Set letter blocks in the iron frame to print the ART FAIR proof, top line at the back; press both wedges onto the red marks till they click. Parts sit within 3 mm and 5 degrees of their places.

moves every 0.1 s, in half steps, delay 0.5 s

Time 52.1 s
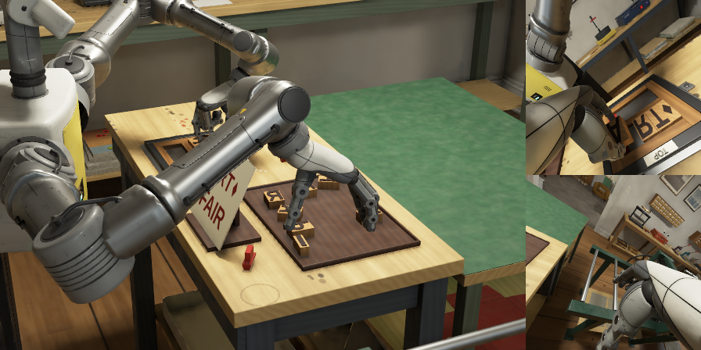C526 R525669551500600500600500509104t509490633i525612635m507613635r489613631e441648492 L468717746493600496593508537028t513481634i516420635m507452567r489454561e422641785

Lt501479496
Lt500479496
L499498498t500479496
Lt500479496
Lt500479496
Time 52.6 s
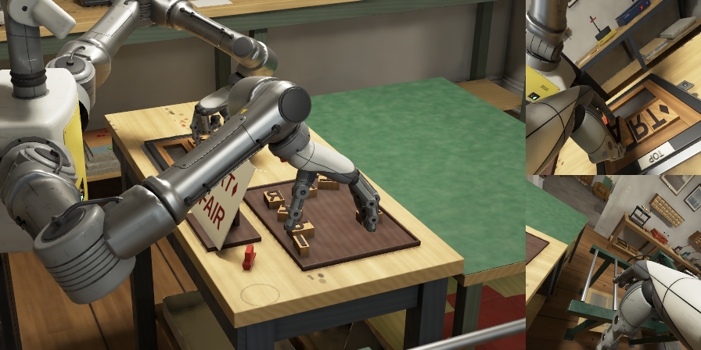C526 R525669551500600500600500509104t509490633i525612635m507613635r489613631e441648492 L467720747492600497593509537028t513481634i516420635m507452567r489454561e422642785

Lt500479496
Lt500479496
Lt500479496
L497504499t500479496
L497514499502502499500t500479496e510500497
L497518499t500479496
L497516499t500479496
L498510501t500479496
L498508501t500479496
L498506501t500479496
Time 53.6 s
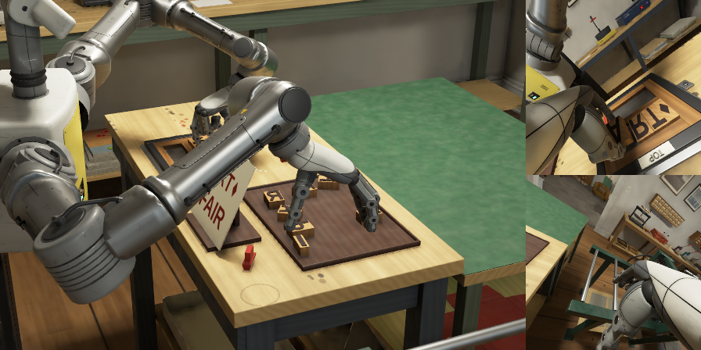C526 R525669551500600500600500509104t509490633i525612635m507613635r489613631e441648492 L467721746492600497593508537028t513481634i516420635m507452567r489454561e422642785

L501504502t500479496
L501504502t500479496
L500504500t500479496
L496504502502500495500t499480496
L493504504503500489500t499480496
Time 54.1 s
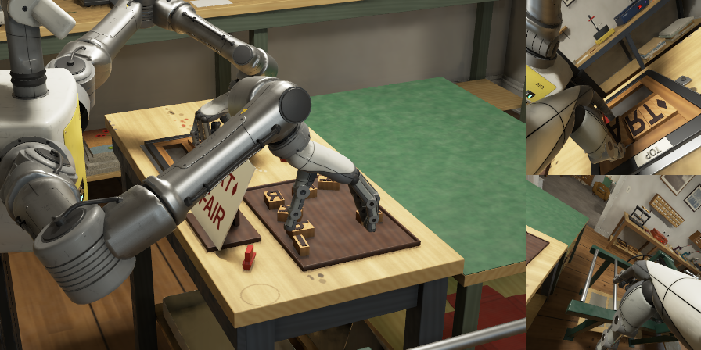C526 R525669551500600500600500509104t509490633i525612635m507613635r489613631e441648492 L467724747492600497593508536028t513481634i516420635m507452567r489454561e424643785

L490506503505500488500t499480496i503521495
L493506504504500491500t499480496
L496506502t499480496
L498506501t499479496
Lt499480496
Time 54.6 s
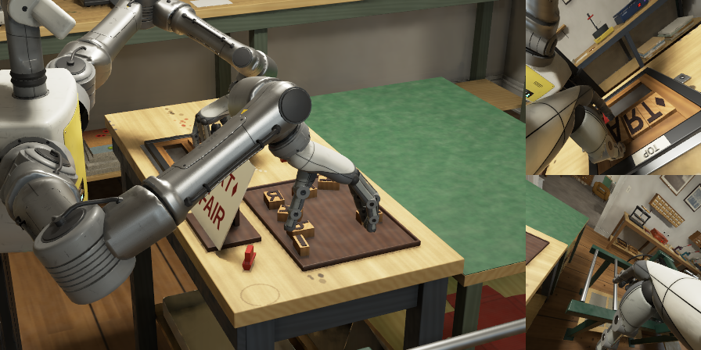C526 R525669551500600500600500509104t509490633i525612635m507613635r489613631e441648492 L467726747494600498593506536028t514480634i516420635m507452567r489454561e424644785

Lt499480496
Lt499480496
Lt499480496
Lt499482496i503518496
Lt499492499i501508499
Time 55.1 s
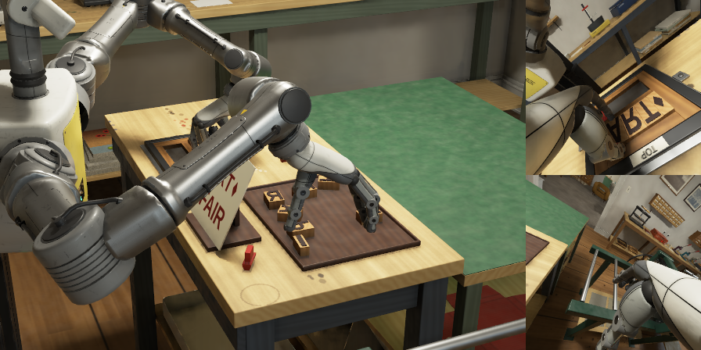C526 R525669551500600500600500509104t509490633i525612635m507613635r489613631e441648492 L467727747499600500593500536028t514480634i516420635m507452567r489454561e421643785

Lt500501500i499500500
L499500503i500499500
L501500502t500501500
L502500499499498498500i501500500
Lt500502500i501499500
L500498500t500504500i500498500
Lt500503500
L500488500i500498500
L498478501
L502470495500496500500i500501500
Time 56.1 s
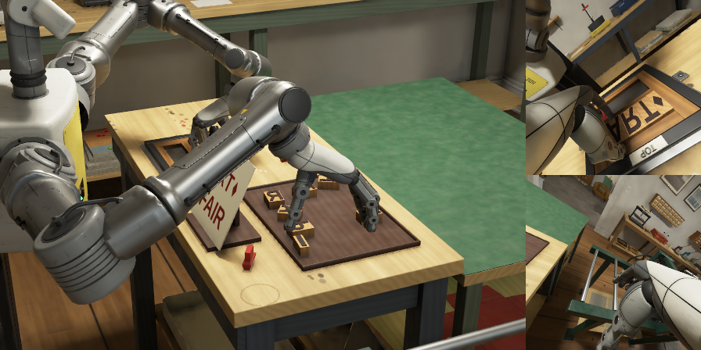C526 R525669551500600500600500509104t509490633i525612635m507613635r489613631e441648492 L467727747500600500593500537031t513482634i516417636m507452567r489454561e421643785

L506468486500490500500i499500500m500501504r500501503
L519466467500478500500t500499500i500501500m500502507r500502506
L531466447500464500500m500502508r500503507
L544476426500450500500m500500507r500502507e536492487
L553488412500438500500m500499506e540492485
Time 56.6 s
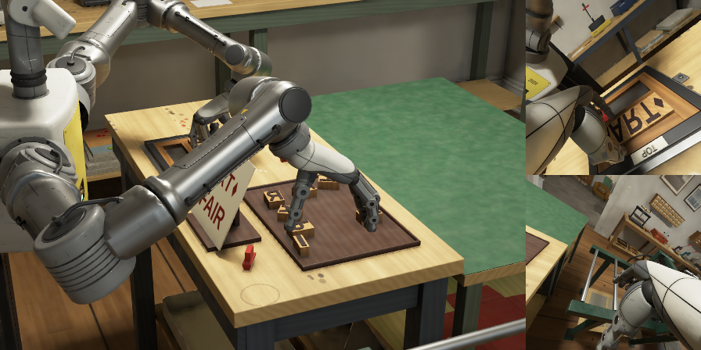C526 R525669551500600500600500509104t509490633i525612635m507613635r489613631e441648492 L468725747500600500593500537036t513485634i516414635m507452567r489454561e420643786

L557496403498432501500r500500503e542496484
L559498398497428499500e538502486
L559500398499428498500i500499500e535500485
L560500400498428496500e534496484
L560500400498428496500e537492480
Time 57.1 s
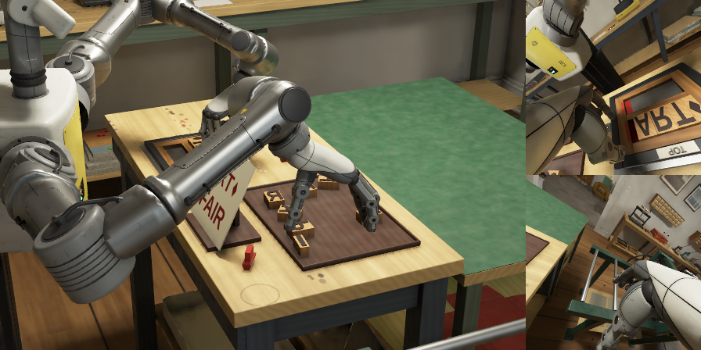C526 R525669551500600500600500509104t509490633i525612635m507613635r489613631e441648492 L475717735500600501578500563034t513484634i516415635m507453577r489457569e423641784

L560498400498428496500e540484476
L554498407498436496500
L546498421497444495500
L532498442495458496500
L520498462496472497500
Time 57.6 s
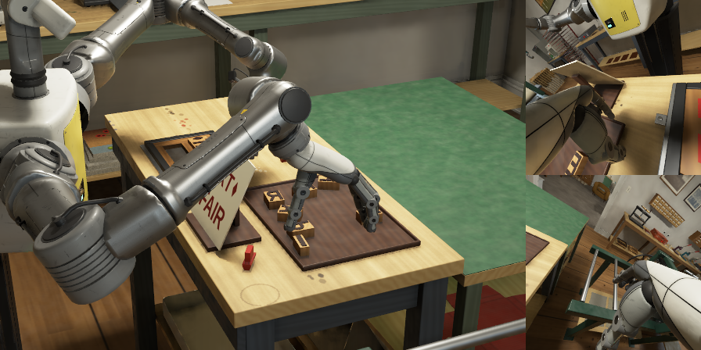C526 R525669551500600500600500509104t509490633i525612635m507613635r489613631e441648492 L492717707499600502520499598034t513484634i516414635m507453580r489457571e435639779

L509498479498486496500
hold
hold
hold
L498512501t500502500i500498500
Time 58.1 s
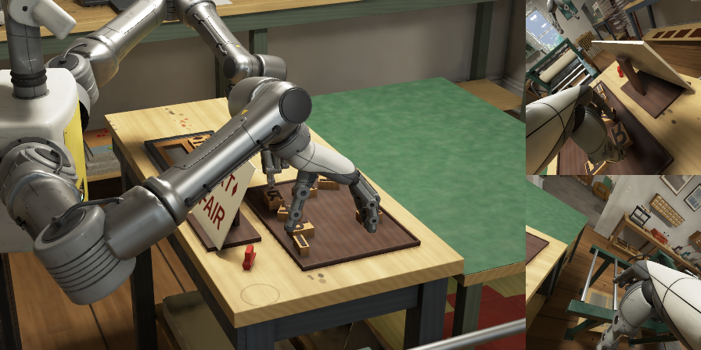C526 R525669551500600500600500509104t509490633i525612635m507613635r489613631e441648492 L503717689499600501479499598034t513484634i516414635m507453580r489457571e443635773

L498522501
L499532503e515510494
L499534503
L498532501t500501500
L496526502
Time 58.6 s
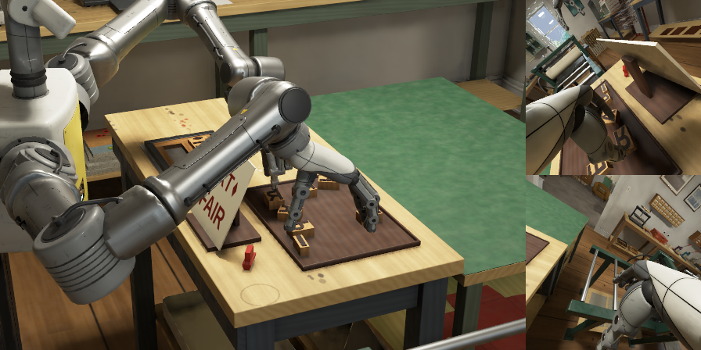C526 R525669551500600500600500509104t509490633i525612635m507613635r489613631e441648492 L504717688500600500475500597034t513484634i516414635m507453580r489457571e444634772

L496518502
L497512499
hold
hold
hold
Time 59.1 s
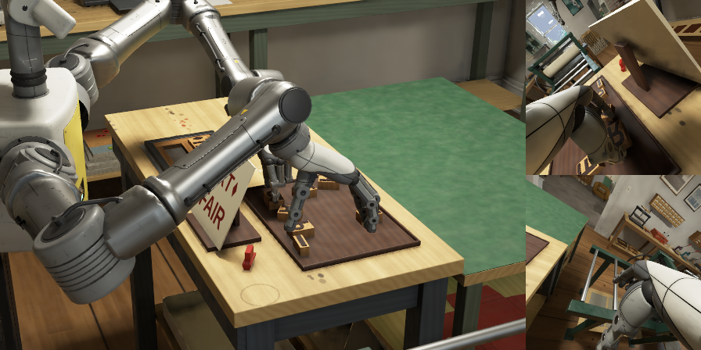C526 R525669551500600500600500509104t509490633i525612635m507613635r489613631e441648492 L504725688500600500475500597037t513486634i516412635m507453580r489457571e447637771

Lt500498500i500503500
Lt501495500i500507500
Lt501492500i500510500
Lt502491500i500511500
Lt499502500i500501500
Lt500495499i501507498m500500499r500500499
Lt501487498i502515497m500500496r500500497
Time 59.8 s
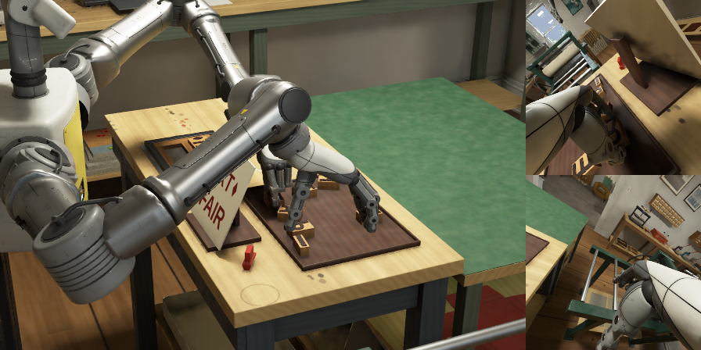C526 R525669551500600500600500509104t509490633i525612635m507613635r489613631e441648492 L504728688500600500475500597037t513486634i516413635m507453580r489457571e448638771

Lt501480497i502519496
L496492502t501481496m500500497r500500497
L496476502t502478496i502520496m500500497r500500497
L493456508500504500500t501478496m500500497r500500497
L484438517500510500500t501479496i502521495m500500497r500500497
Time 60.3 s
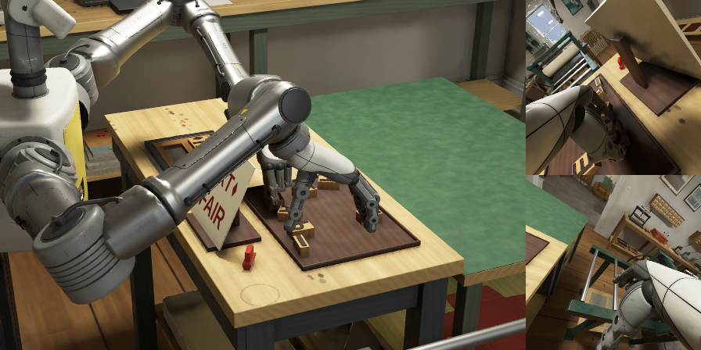C526 R525669551500600500600500509104t509490633i525612635m507613635r489613631e441648492 L504728688500600500475500597031t513483634i516420636m507453580r489457571e448638771

L467440536500520500500t501479496m500500497r500499497
L451458556503532501500t501479496m500500497r500499497e449496528
L435480578504542503500t501479496m500500497e444504530
L423492594504550503500t502479496m500500497r500499498e437508531
L415496600504556503500t501479496m500499498e433508532
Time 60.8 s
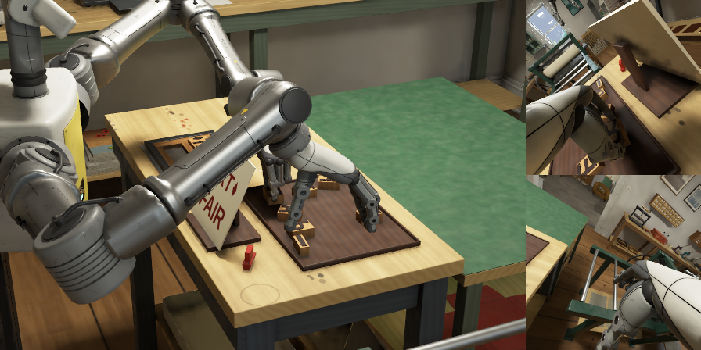C526 R525669551500600500600500509104t509490633i525612635m507613635r489613631e441648492 L504723688500600500476500597028t513481634i517421636m507452574r489457566e446637772

L412498602504558503500t501479496m500499498r500499499e435506526
L410500603504558503500t501479496r500498499e436504521
L413500604504558503500t501479496
L412500602505560502500t501479496
L412498602505558502500t501479496
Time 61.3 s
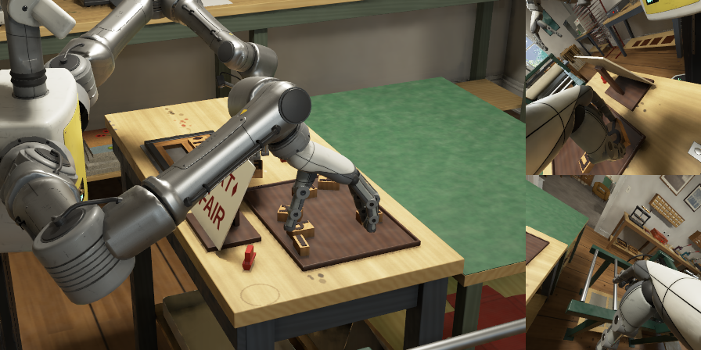C526 R525669551500600500600500509104t509490633i525612635m507613635r489613631e441648492 L491715704501600502505498600028t513481634i516421635m507452569r489456562e431636780

L410498603505558502500t501479496
L411500605504558500500t501479496
L417500599504556500500t501479496
L423500589504550500500t501479496
L437506573505542502500t501479496
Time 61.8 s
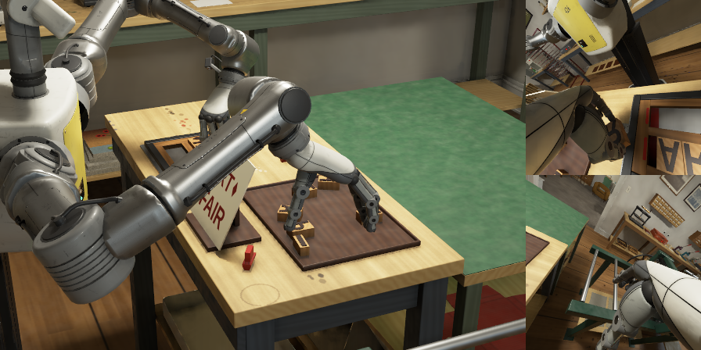C526 R525669551500600500600500509104t509490633i525612635m507613635r489613631e441648492 L469715730504600503553495585029t513481634i516421635m507451567r489453560e411637786

L453518552504530503500t501479496
L473524530503518501500t501479496
L487524514503508501500t501479496
L493516504t501479496
Lt501479496
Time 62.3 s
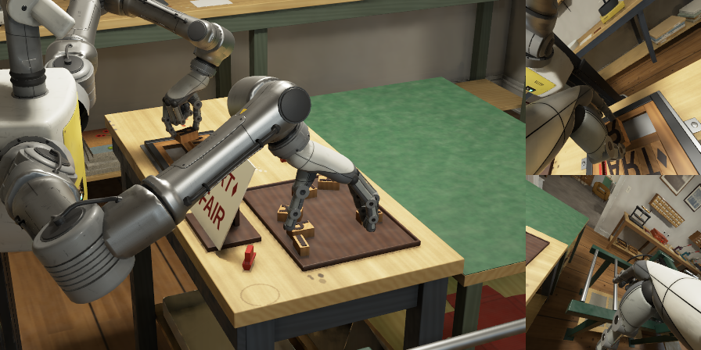C526 R525669551500600500600500509104t509490633i525612635m507613635r489613631e441648492 L449715755508600502586492551029t513481634i516421635m507451567r489453560e391637787

Lt501479496
Lt500479496
Lt500479496
L498504501t500479496
L497512499499498498500t500479496
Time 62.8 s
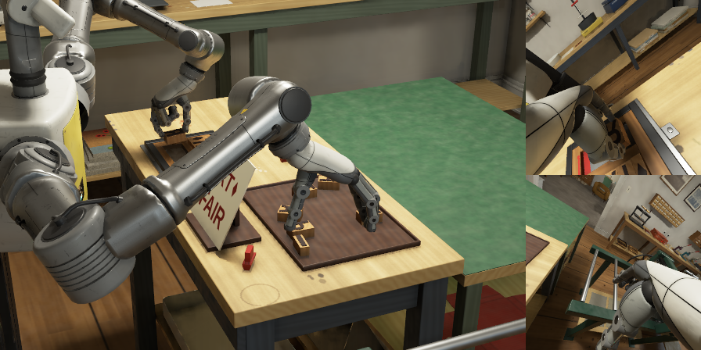C526 R525669551500600500600500509104t509490633i525612635m507613635r489613631e441648492 L442720762507600503593492537029t513481634i516421635m507451567r489453560e386637787

L496516497t500479496
L495514498t500479496
L497512499t500479496
L497510499t500479496
L497506499t500479496
L495504498t500479496
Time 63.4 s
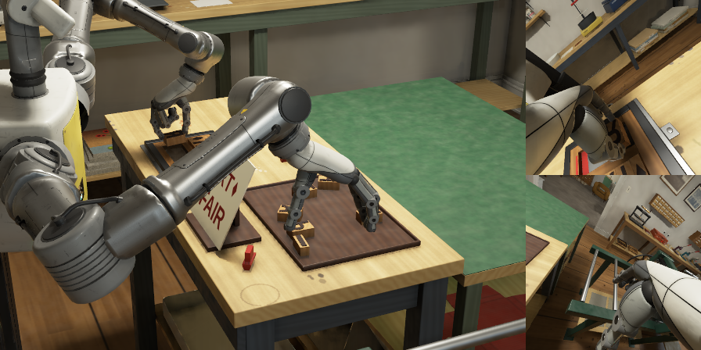C526 R525669551500600500600500509104t509490633i525612635m507613635r489613631e441648492 L442721762508600503592492537029t513482634i516421635m507451567r489453560e386637787

L495502498t500479496
L496504500t500479496
L498504501497500504500t500479496
L500506504496500509500t500479496
L501506506495500512500t500479496
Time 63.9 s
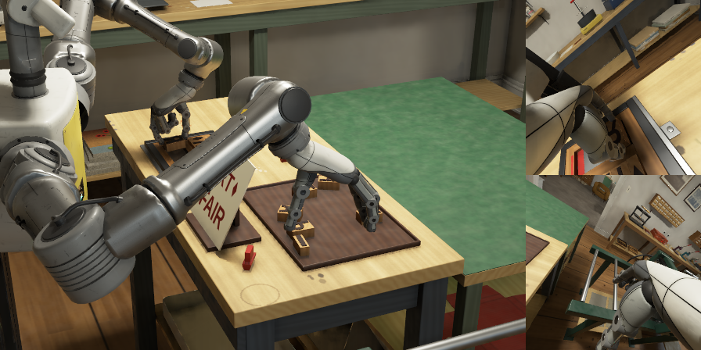C526 R525669551500600500600500509104t509490633i525612635m507613635r489613631e441648492 L442724762508600503592492538029t513482634i516421635m507451567r489453560e387637787

L499506507496500509500t500479496
L499506503t500479496
L498506501t500479496
L498504501t499479496
Lt499479496
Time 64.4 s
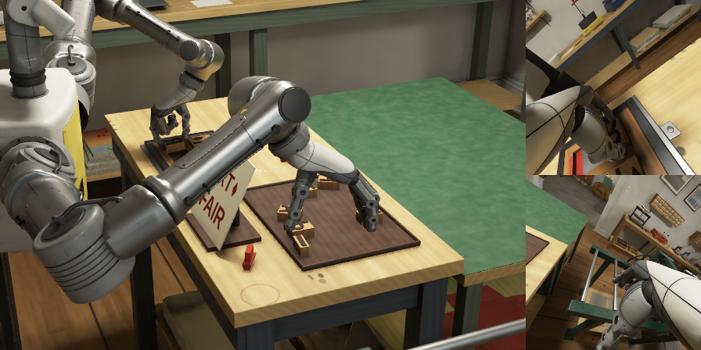C526 R525669551500600500600500509104t509490633i525612635m507613635r489613631e441648492 L441726762505600501592495538029t513482634i516422635m507451567r489453560e389638787

Lt499479496
Lt499479496
Lt499479496
Lt500489498i502510498
L497500499500500500500t500501500i500501500
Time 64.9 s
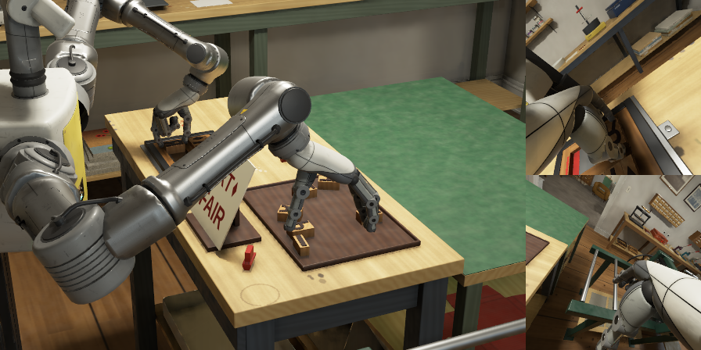C526 R525669551500600500600500509104t509490633i525612635m507613635r489613631e441648492 L442727763501600499593500538029t513482634i516422635m507451567r489453560e392639788

Li500499500
hold
L497498499502502499500t500499500i500498500
Lt500500499i500498500
L496498497t500503500i500495500
L497498499500500500500
L497490499i500498500
L498480501t500499500i500499500m500501503r500501502
